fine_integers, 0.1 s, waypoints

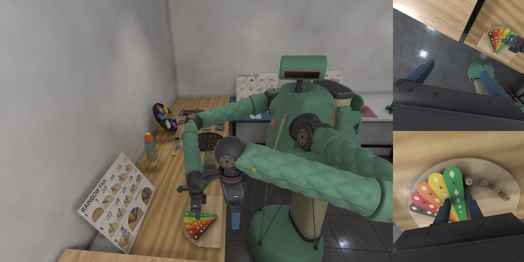R 650 310 43, 0 0 -100, -21 -98 -1, 38. L 556 616 382, 0 0 -100, 0 -100 0, 110. Base. Camera 668 1115 934, -5 -88 -47, -99 9 -7
64952,31050,4296,-31187,3347,-43,3790,55604,61574,38169,31415,-1,-23,11000,0,0,0

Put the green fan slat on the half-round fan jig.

64952,31050,5797,-31247,3556,28,3794,55659,61592,38135,31422,0,-7,11000,28,6,10
